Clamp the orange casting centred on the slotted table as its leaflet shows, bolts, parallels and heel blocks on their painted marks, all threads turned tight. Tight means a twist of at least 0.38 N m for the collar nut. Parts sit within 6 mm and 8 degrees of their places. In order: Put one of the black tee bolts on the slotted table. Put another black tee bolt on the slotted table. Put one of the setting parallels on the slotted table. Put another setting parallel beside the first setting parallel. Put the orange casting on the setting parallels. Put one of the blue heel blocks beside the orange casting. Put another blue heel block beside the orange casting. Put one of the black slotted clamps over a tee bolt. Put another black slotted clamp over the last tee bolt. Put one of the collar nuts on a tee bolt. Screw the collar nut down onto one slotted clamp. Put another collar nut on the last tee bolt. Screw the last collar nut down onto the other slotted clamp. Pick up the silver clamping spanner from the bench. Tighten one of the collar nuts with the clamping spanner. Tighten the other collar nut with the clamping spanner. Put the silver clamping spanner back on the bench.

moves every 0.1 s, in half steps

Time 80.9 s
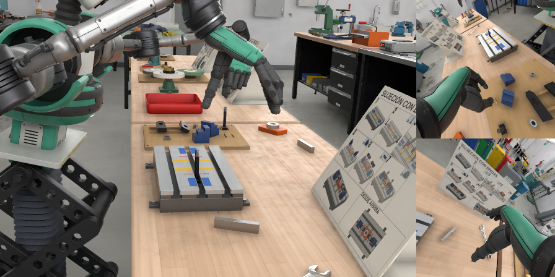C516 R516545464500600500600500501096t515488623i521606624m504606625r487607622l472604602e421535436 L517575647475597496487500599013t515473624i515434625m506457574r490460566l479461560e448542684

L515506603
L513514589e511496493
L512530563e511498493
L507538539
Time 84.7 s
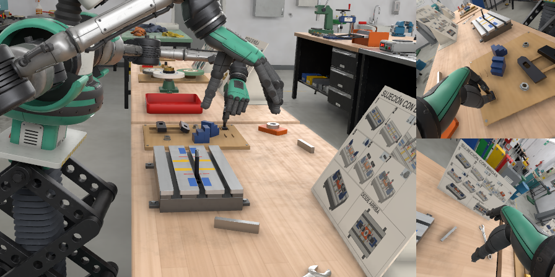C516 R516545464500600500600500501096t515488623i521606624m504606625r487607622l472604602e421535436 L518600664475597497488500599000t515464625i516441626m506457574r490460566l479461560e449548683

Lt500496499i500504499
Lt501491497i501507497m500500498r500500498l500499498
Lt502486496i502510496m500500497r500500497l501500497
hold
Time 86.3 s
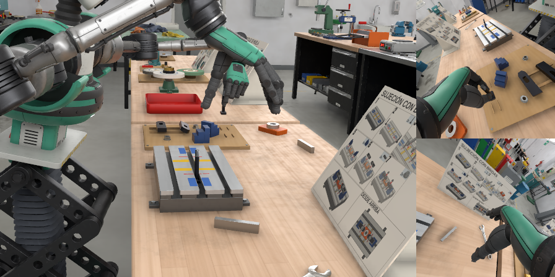C516 R516545464500600500600500501096t515488623i521606624m504606625r487607622l472604602e421535436 L517586659475597498488499599000t515462624i516443625m506456564r490459556l478459551e446544685

L463476410e470488516
L459490398
L459496396
L459498396
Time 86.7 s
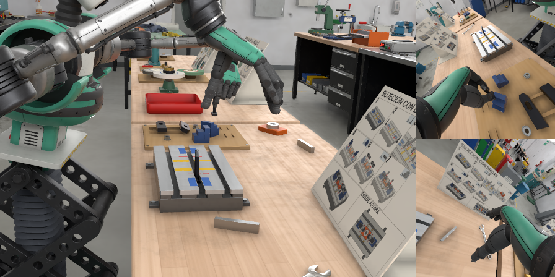C516 R516545464500600500600500501096t515488623i521606624m504606625r487607622l472604602e422535436 L508582638475597498488499599000t515462624i516443625m506455563r490457556l478459551e441543687

L459500396
L459500394
L459500394
L459500394
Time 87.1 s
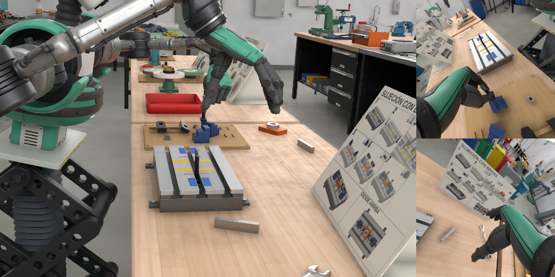C516 R516545464500600500600500501096t515488623i521606624m504606625r487607622l472604602e422535436 L499582617475597498488499599000t515462624i516443625m506455563r490457556l478459551e440543688

L459500394
L459498396e525500489
L461500398498500500500
L464508408
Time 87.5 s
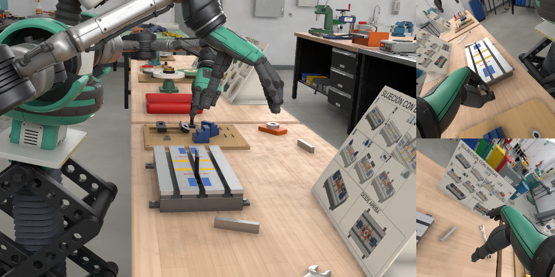C516 R516545464500600500600500501096t515488623i521606624m504606625r487607622l472604602e421535436 L491582597475597498488499599000t515462624i516443625m506455563r490457556l478459551e446544685

L468520421
L479532446
L488540469
L495534489
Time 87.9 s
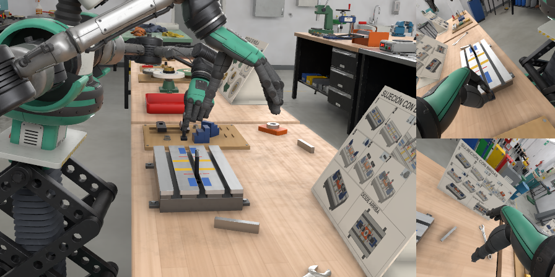C516 R516545464500600500600500501096t515488623i521606624m504606625r487607622l472604602e421535436 L487588587475597498488499599000t515462624i516443625m506455563r490457556l478459551e451547682

L498522496
L500510500
hold
Lt502489496
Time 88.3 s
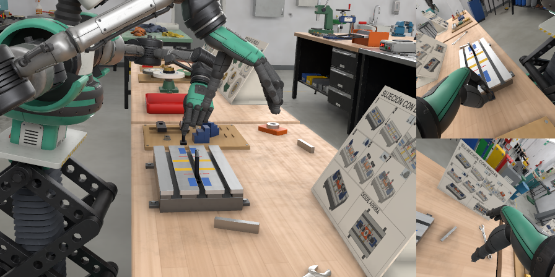C516 R516545464500600500600500501096t515488623i521606624m504606625r487607622l472604602e421535436 L486591587475597497488499599000t515462624i516443625m506455563r490457556l478459551e451548682

hold
hold
hold
hold
L500502500498498500500
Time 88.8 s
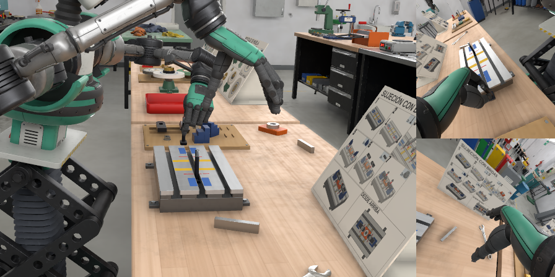C516 R516545464500600500600500501096t515488623i521606624m504606625r487607622l472604602e421535436 L486591587475597497488500599000t515463624i516443625m506455563r490457556l478459551e451548682

L502506498
L504512498498496502500
L505514495498494502500
L505512493
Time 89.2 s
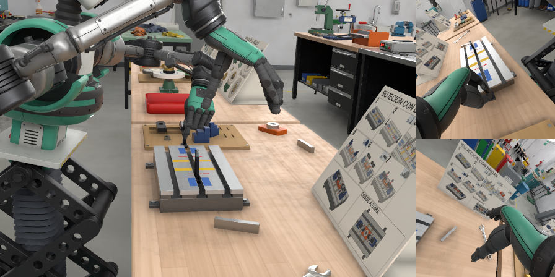C516 R516545464500600500600500501096t515488623i521606624m504606625r487607622l472604602e421535436 L487593586474596495485501599000t515463624i516443625m506455563r490457556l478459551e450549682

L503506494
L501504494500498498500
hold
L500500496
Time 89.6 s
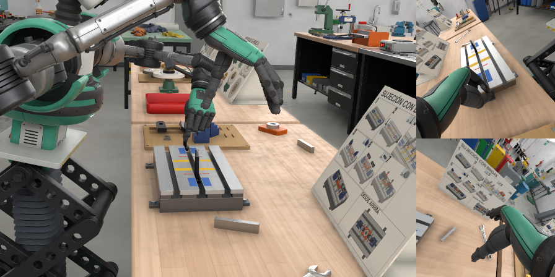C516 R516545464500600500600500501096t515488623i521606624m504606625r487607622l472604602e421535436 L488595585474597495484501599000t515463624i516443625m506455563r490457556l478459551e451550682

hold
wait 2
L500498500
L500498498500502500500
L501496496
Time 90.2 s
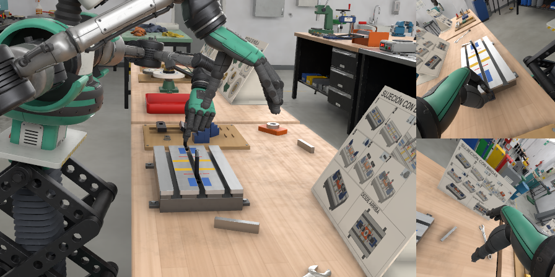C516 R516545464500600500600500501096t515488623i521606624m504606625r487607622l472604602e421535436 L488595585474597495484501599000t515463624i516443625m506455563r490457556l478459551e451550681

L501498494
hold
L500500496
L500500496
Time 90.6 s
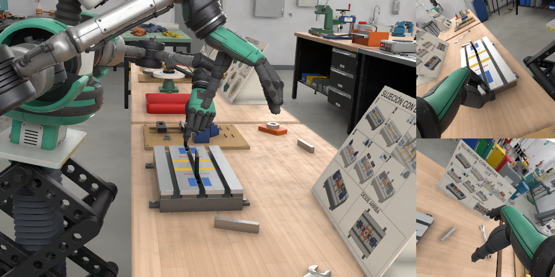C516 R516545464500600500600500501096t515488623i521606624m504606625r487607622l472604602e421535436 L488595584474597495484501599000t515463624i516443625m506455563r490457556l478459551e452550681

L500500496
L500500496
L501500494e506494497
L501498490
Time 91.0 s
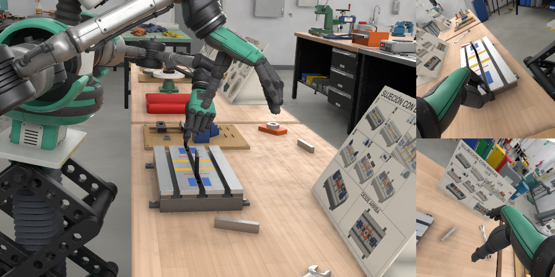C516 R516545464500600500600500501096t515488623i521606624m504606625r487607622l472604602e421535436 L488595583474597495484501599000t515463624i516443625m506455563r490457556l478459551e453550680

L501498490
L501498492
L500498496
hold
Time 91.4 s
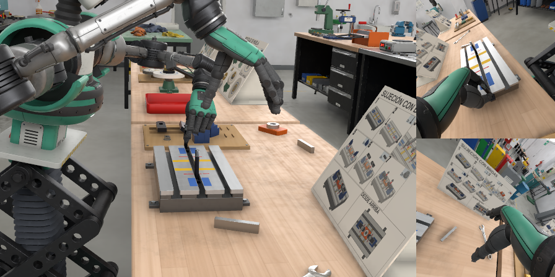C516 R516545464500600500600500501096t515488623i521606624m504606625r487607622l472604602e421535436 L488595581474597495484501599000t515463624i516443625m506455563r490457556l478459551e454550679

hold
hold
L500498496
L501498492
